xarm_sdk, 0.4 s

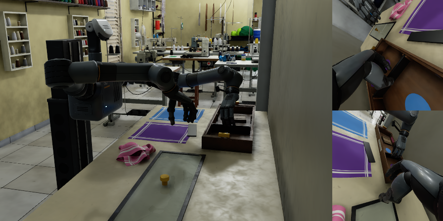R 516 -199 131, 0 -1 -100, 60 80 -1, 56, tips 17 11 123, 27 83 125, 6 83 124, -16 83 121. L 694 45 59, 18 -7 -98, 24 97 -2, 23, tips 17 -27 123, 25 -67 124, 6 -66 124, -14 -67 121. Base. Camera 793 -1398 501, -26 93 -26, 96 27 -1
right.set_servo_cartesian([516.5, -199.3, 131.1, -179.6, 0.3, 143.0])
right.set_gripper_position(493)
right.move_thumb(16.9, 10.6, 123.4)
right.move_index(26.8, 82.6, 124.6)
right.move_middle(5.6, 82.9, 124.3)
right.move_ring(-15.8, 83.2, 121.4)
left.set_servo_cartesian([693.9, 45.3, 58.7, -178.7, 10.9, 166.1])
left.set_gripper_position(204)
left.move_thumb(16.8, -26.9, 123.4)
left.move_index(25.3, -66.6, 124.5)
left.move_middle(5.6, -66.4, 124.4)
left.move_ring(-14.3, -66.6, 120.9)
base.move(0.0, 0.0, 0.0)

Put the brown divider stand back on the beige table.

right.set_servo_cartesian([516.1, -199.3, 131.2, -179.6, 0.3, 143.0])
right.set_gripper_position(497)
right.move_thumb(17.0, 10.8, 123.4)
right.move_index(27.0, 82.6, 124.6)
right.move_middle(5.6, 82.7, 124.3)
right.move_ring(-15.9, 83.0, 121.4)
left.set_servo_cartesian([698.9, 111.2, 91.2, -179.4, 11.3, 171.2])
left.set_gripper_position(589)
left.move_thumb(16.8, -3.3, 123.5)
left.move_index(27.9, -90.3, 124.5)
left.move_middle(5.6, -90.4, 124.5)
left.move_ring(-16.0, -88.5, 121.0)
